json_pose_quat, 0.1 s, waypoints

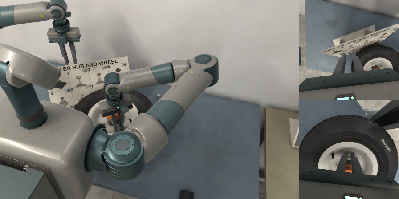R 377 -77 156, -1 0 -100, -65 76 0, 18. L 560 220 322, 0 0 -100, 34 -94 0, 27. Base. Camera -279 -412 1086, 67 20 -72, 29 -96 1
{"right": {"position": [0.377, -0.077, 0.156], "rotation": [0.004, 0.344, -0.939, 0.000], "gripper": 0.018}, "left": {"position": [0.560, 0.220, 0.322], "rotation": [0.001, -0.985, -0.174, -0.001], "gripper": 0.027}, "base": [0.000, 0.000, 0.000]}

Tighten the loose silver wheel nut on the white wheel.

{"right": {"position": [0.374, -0.070, 0.156], "rotation": [0.005, -0.079, -0.997, -0.001], "gripper": 0.000}, "left": {"position": [0.560, 0.221, 0.322], "rotation": [0.002, -0.984, -0.176, -0.001]}, "base": [0.000, 0.001, -0.001]}
